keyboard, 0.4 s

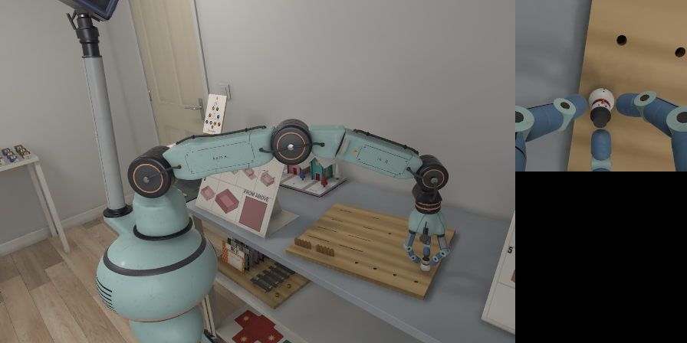R 395 640 841, 4 100 0, -55 2 84, 29, tips 0 -22 147, 20 11 147, -20 11 147. Base. Camera 701, -4 38 93, 99 10 0

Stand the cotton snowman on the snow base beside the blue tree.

> f13 x28 thumb 0 9 0 index -7 -4 0 middle 6 -4 0
